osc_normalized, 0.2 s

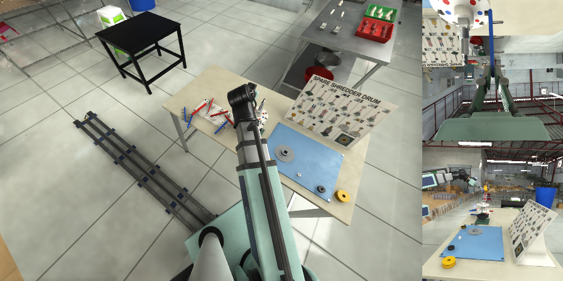R 441 570 304, 75 36 -56, -44 90 0, 7. Base. Camera -10 226 783, 26 42 -87, 85 -53 0

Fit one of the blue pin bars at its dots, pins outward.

[0.010, -0.010, -0.030, -0.002, -0.011, -0.019, 0.99, 0.000, 0.000, 0.000]
